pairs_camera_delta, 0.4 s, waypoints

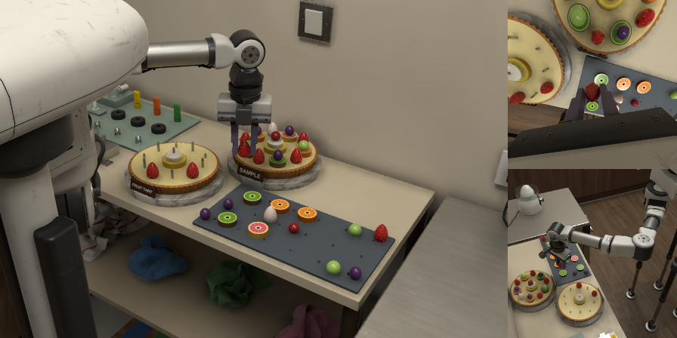R -21 -45 1252, -2 86 51, 100 5 -4, 27. Base. Camera 729, 3 -86 -51

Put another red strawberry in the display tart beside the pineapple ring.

position x=-93 y=-40 z=+88 rotation rx=+0.2 ry=-0.1 rz=+0.1 grip=-13 | base forward=+0 left=+0 turn_left=+0.0
